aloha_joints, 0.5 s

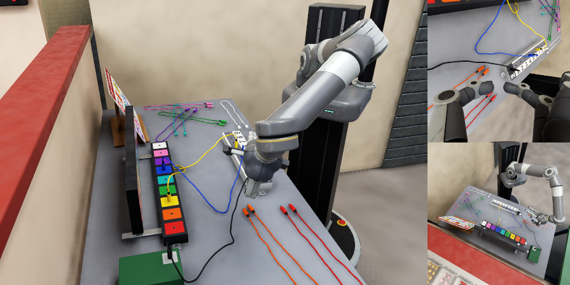R joints -37 64 -52 71 -16 109 116, 603 8 964, -46 -40 -79, -80 -20 57, 17, tips 0 -21 158, 30 124 157, 0 19 160, -30 124 158. Torso joints 778. Base. Camera 1370 367 1535, -74 -47 -48, -53 85 -1
[-0.652, 1.118, -0.901, 1.239, -0.286, 1.910, 2.024, 0.11, 0.000, -0.021, 0.158, 0.030, 0.124, 0.157, 0.000, 0.019, 0.160, -0.030, 0.124, 0.158, 0.778, 0.000, 0.000, 0.000]

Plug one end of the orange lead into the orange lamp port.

[-0.619, 1.303, -1.049, 1.061, -0.272, 2.191, 2.474, 0.12, 0.000, -0.021, 0.158, 0.030, 0.125, 0.157, 0.000, 0.019, 0.160, -0.030, 0.125, 0.157, 0.778, 0.000, 0.000, 0.000]
